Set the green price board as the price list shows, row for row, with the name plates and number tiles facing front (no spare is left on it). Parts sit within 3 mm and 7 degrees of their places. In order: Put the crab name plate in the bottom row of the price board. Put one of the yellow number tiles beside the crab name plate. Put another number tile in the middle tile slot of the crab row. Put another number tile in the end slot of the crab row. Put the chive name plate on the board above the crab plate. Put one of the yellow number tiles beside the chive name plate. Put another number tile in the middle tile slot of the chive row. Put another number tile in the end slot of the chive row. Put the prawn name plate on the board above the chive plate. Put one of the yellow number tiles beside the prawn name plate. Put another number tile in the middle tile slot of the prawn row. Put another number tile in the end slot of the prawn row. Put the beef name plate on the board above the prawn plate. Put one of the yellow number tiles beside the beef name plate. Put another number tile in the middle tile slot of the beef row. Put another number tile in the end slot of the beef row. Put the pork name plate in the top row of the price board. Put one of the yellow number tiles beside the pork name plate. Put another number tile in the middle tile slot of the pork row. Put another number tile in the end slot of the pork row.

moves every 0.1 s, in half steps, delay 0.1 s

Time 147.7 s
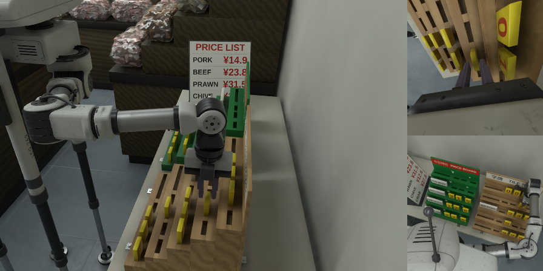C533 R507646394500600500600500490022e416592396

R500532500
R500520500
hold
R500504500
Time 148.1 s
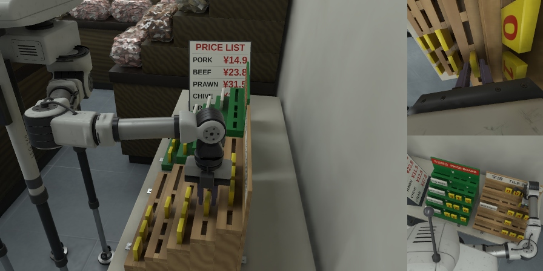C533 R507652395500600500600500490022e416595395

hold
R500500500500500500478
hold
hold
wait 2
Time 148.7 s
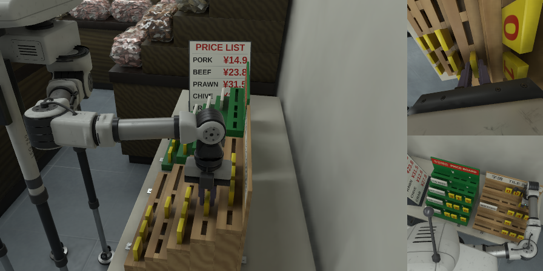C533 R507652395500600500600500490011e416595395

hold
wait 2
R500488500
R500472500
R499450502
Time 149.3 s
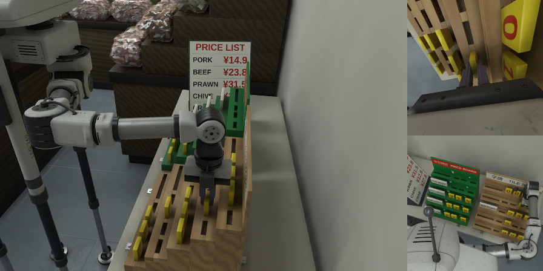C533 R507649394500600500600500490011e416594395

R499434502
R502424501
R502426501
R502442501
